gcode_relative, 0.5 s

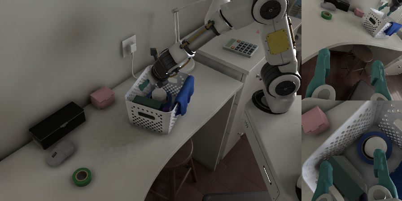R 477 -311 909, 31 -45 -83, -83 -55 -1, 72. L 418 264 890, 41 -87 -27, -87 -47 17, 72. Camera 514 505 1572, -3 -73 -68, -100 5 0

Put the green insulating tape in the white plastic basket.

T1 G91 G1 X59.5 Y81.2 Z34.7 A-1.2 B-1.6 C19.6 S72.0
T2 G91 G1 X0.0 Y-0.1 Z0.0
